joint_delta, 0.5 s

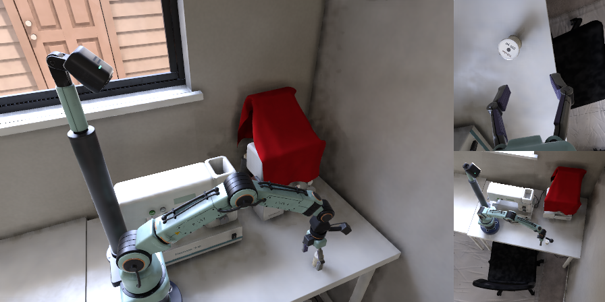R joints 11 56 7 71 10 54 -16, 485 -70 93, -1 0 -100, 1 -100 0, 59. Camera 52 -485 860, 30 77 -56, 93 -37 -2

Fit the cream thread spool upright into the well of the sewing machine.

R463629488309501555506500
